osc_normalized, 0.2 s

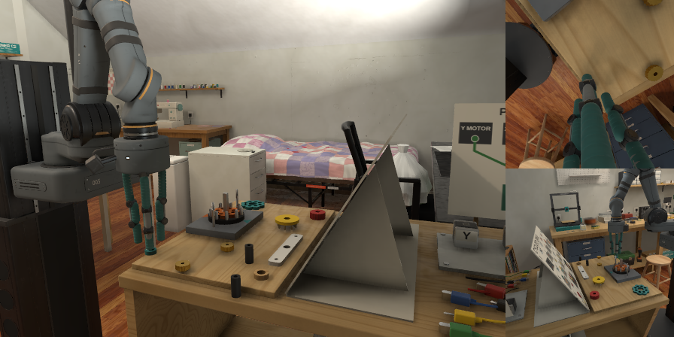R 408 -142 46, 0 0 -100, 99 15 0, 35. Base. Camera 891 -716 330, -40 90 -20, 92 40 -2

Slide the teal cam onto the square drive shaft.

[-0.001, 0.001, -0.056, 0.001, 0.001, 0.014, 0.45, 0.000, 0.000, 0.000]
